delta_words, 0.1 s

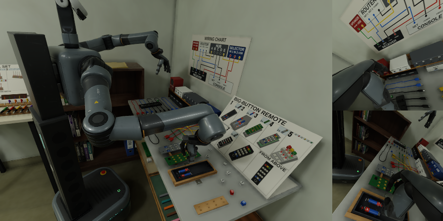R 119 476 518, -7 99 -12, -22 10 97, 6, tips 17 30 108, 25 62 109, 6 44 74, -13 40 67. L -8 250 1148, 0 100 0, -68 0 -73, 96, tips 17 13 122, 29 -106 123, 6 -107 125, -18 -107 121. Camera 555, 3 44 90, 100 -6 0

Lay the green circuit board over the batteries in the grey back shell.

R right 1 away 6 tipaway 0 open 1t500501500i499500500m500500500r500500500 L right 0
